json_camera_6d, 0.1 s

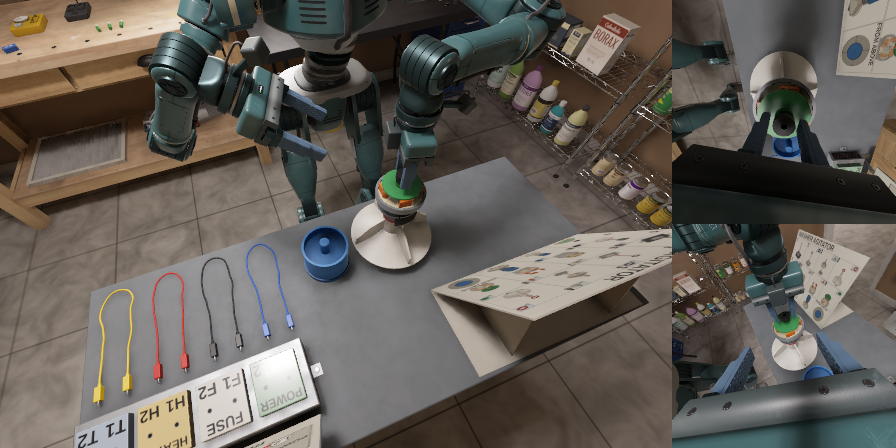R -30 -150 491, 85 28 45, 2 84 -55, 88. L 131 -97 577, 3 55 83, 5 83 -56, 38. Base. Camera 676, -3 -55 -83
{"right": {"position": [-0.030, -0.150, 0.491], "rotation": [0.532, -0.470, -0.704, 0.018, 0.838, -0.546], "gripper": 0.088}, "left": {"position": [0.131, -0.097, 0.577], "rotation": [0.998, -0.062, 0.005, 0.054, 0.830, -0.556], "gripper": 0.038}, "base": [0.000, 0.000, 0.000]}

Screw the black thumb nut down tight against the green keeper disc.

{"right": {"position": [-0.029, -0.150, 0.491], "rotation": [0.532, -0.470, -0.704, 0.018, 0.838, -0.546], "gripper": 0.088}, "left": {"position": [0.131, -0.097, 0.577], "rotation": [0.998, -0.062, 0.007, 0.056, 0.828, -0.558], "gripper": 0.038}, "base": [0.000, 0.000, 0.000]}
